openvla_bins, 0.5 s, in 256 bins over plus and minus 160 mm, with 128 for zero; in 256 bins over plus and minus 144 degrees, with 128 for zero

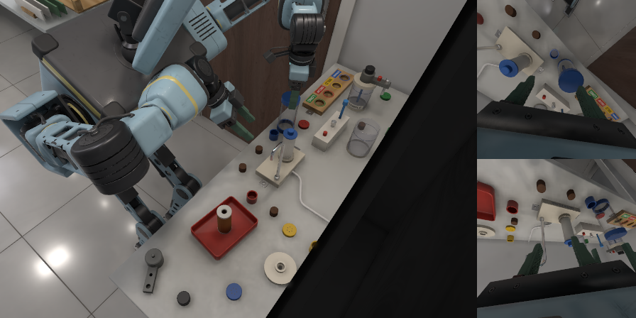R 28 -85 889, 63 52 58, 8 -78 62, 56. L 159 -188 974, -3 62 78, 13 -77 62, 82. Base. Camera 821, 2 -62 -78

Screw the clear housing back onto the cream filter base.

128 128 128 128 128 128 131 130 110 142 129 102 96 190 128 128 128
